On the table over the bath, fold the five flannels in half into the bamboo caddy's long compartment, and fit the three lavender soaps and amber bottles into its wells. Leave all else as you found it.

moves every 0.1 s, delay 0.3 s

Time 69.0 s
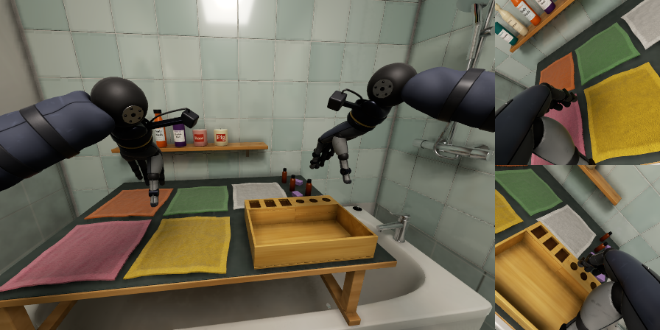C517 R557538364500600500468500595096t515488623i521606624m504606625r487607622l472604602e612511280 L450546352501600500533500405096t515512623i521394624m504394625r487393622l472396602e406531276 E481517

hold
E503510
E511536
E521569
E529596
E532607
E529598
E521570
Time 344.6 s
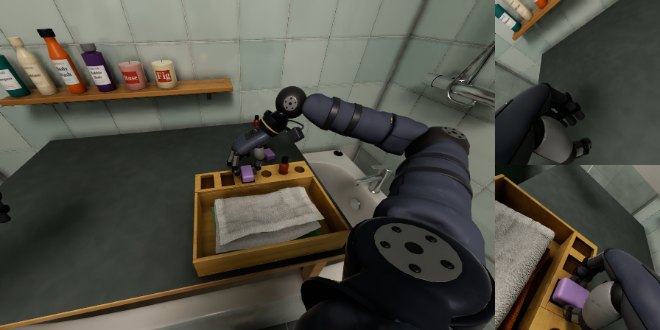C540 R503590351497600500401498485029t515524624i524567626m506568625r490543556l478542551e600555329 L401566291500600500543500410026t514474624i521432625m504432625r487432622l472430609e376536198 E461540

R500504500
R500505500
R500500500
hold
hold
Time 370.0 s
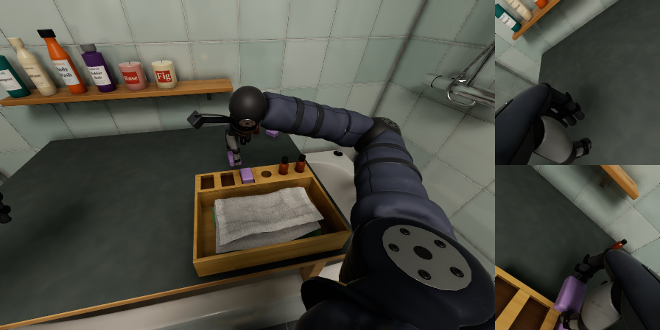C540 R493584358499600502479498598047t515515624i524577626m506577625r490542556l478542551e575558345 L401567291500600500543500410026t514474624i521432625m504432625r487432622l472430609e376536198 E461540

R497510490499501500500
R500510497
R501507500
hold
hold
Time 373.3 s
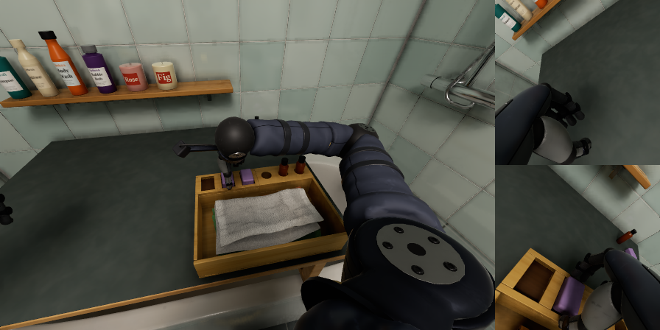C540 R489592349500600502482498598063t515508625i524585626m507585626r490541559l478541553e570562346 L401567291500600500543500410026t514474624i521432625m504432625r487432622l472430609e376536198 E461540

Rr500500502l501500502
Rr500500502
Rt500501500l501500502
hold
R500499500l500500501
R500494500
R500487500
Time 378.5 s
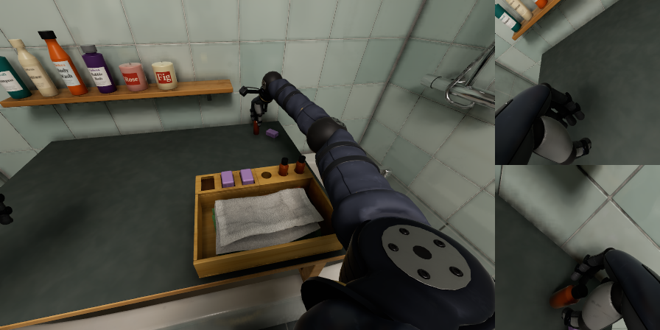C540 R514599446500600500472500596039t515521624i524575625m506575625r490540566l479539559e553560350 L401567291500600500543500410026t514474624i521432625m504432625r487432622l472430609e376536198 E461540

Rl500501500
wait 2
Rt500505500i500495500m500495500
hold
Ri500495500m500495500
Rt500504500i500495500m500495500
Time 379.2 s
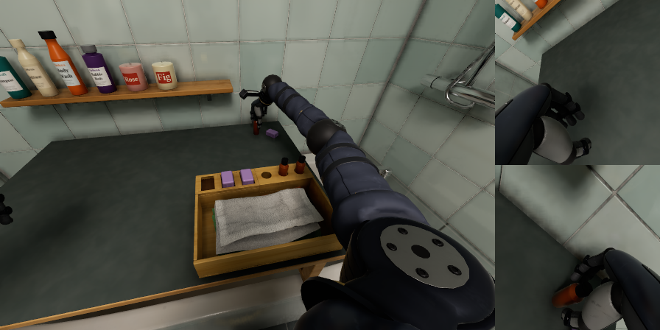C540 R514601446500600500472500596039t515520624i524573626m506573625r490540566l478539560e553561350 L401567291500600500543500410026t514474624i521432625m504432625r487432622l472430609e376536198 E461540

Rt500504500i500495500m500495500
Rt500504500i500494500m500495500
Rt500504500i500494500m500495500
Rt500499500i500499500m500495500
Rt500502499i500498499m500499499
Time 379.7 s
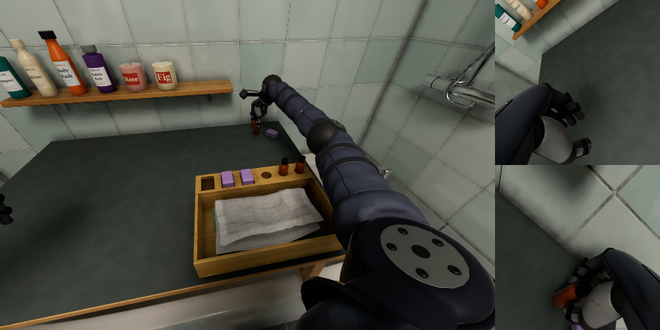C540 R514601446500600500472500596024t515526624i524565626m506565625r490540566l478539560e553561350 L401567291500600500543500410026t514474624i521432625m504432625r487432622l472430609e376536198 E461540

Rt501509498i499496498m500498498l501500499
Rt501514497i499494498m500497498r500500497l501500497
Rt501512498
Rm500496499r500500497l501500497
Rr500500497l501500498
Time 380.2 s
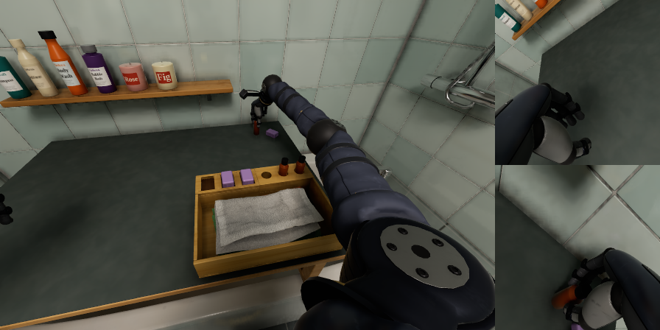C540 R514601446500600500472500596022t515527624i524563625m506563625r490540565l479539558e553561350 L401567291500600500543500410026t514474624i521432625m504432625r487432622l472430609e376536198 E461540

Rt501511497i499493498m500495498l500500498
Rr500500497l500500498
Rl500500498
Rt501512497r500501497l500501498
Rl500501498
R500497500
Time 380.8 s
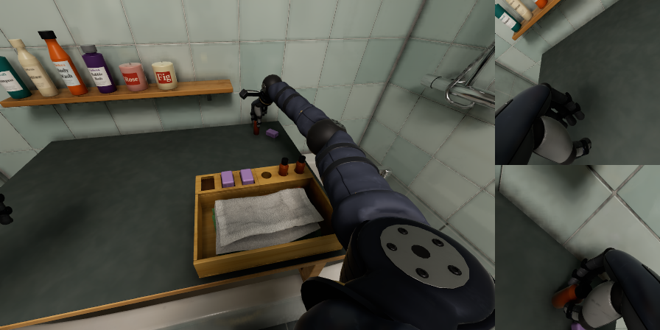C540 R514601446500600500472500596021t515527624i524563625m506563625r490540560l479539554e553561350 L401567291500600500543500410026t514474624i521432625m504432625r487432622l472430609e376536198 E461540

R500492500t502513497m500495498r500501499l500501499
R500486499l500501499
R500481497500499500500i498492498r499501499
R500478491499498500500t501514496m500494498r499501499e511491498
R501477481499497499500e525494496
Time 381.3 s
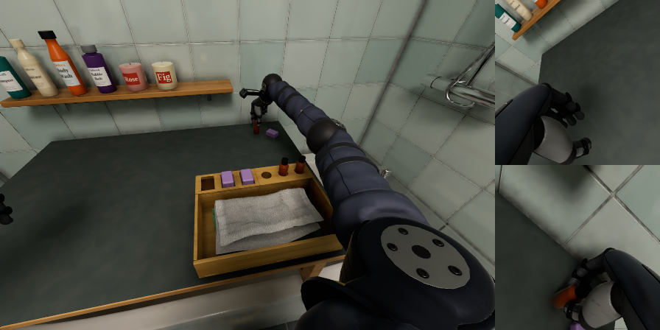C540 R514598446500600500472500596021t515527624i524563625m506563625r490541557l478541552e553560350 L401567291500600500543500410026t514474624i521432625m504432625r487432622l472430609e376536198 E461540

R502480473500496499500r500501499 Le500500500
R503484470500495500500t502514496e534502492
R502486469499495501500e529503492
R502489470499496500500e527501491
R500488470499496500500
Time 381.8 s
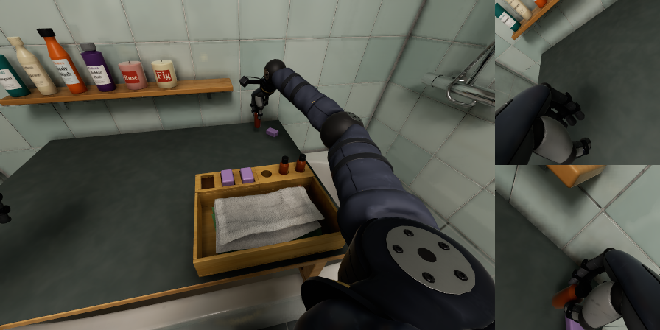C540 R515587437501600500466500594021t515528624i524563626m507563625r490542556l478541551e566557348 L401567291500600500543500410026t514474624i521432625m504432625r487432622l472430609e376536198 E461540

R500489469499496500500
R501490467499496500500
R501491467500495500500
R500492467500495500500
R500493467499496500500
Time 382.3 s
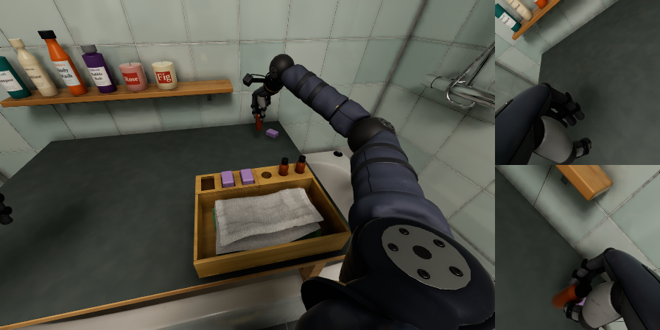C540 R515581420501600500459500591021t515528624i524563626m507563625r490543556l478541551e580557343 L401567291500600500543500410026t514474624i521432625m504432625r487432622l472430609e376536198 E461540

R500494467499496500500
R500495467499496500500
R501496467499495500500
R501497467499495500500
R501498467500496500500
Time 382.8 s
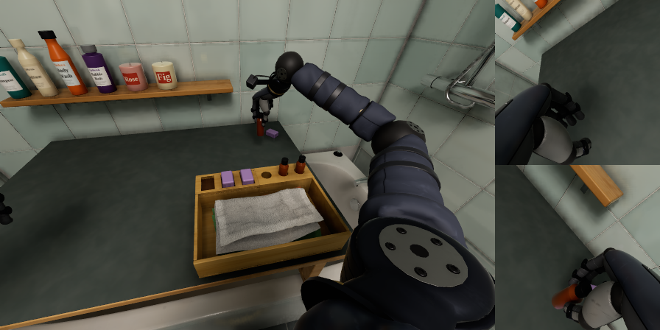C540 R516577402501600500452500588021t515528624i524563626m507563625r490543556l478541551e590556337 L401567291500600500543500410026t514474624i521432625m504432625r487432622l472430609e376536198 E461540

R500498467500495500500
R500498467499495501500
R501499467499495501500
R501499467500495500500
R501499467500495500500
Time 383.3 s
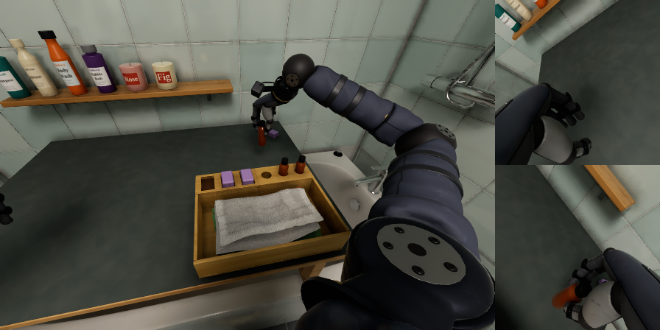C540 R516576384501600500444500583021t515528624i524563626m507563625r490543556l478541551e599554330 L401567291500600500543500410026t514474624i521432625m504432625r487432622l472430609e376536198 E461540

R502499468499496500500
R502499468499496500500
R503501471
R503506475500498500500
R503508481499498500500
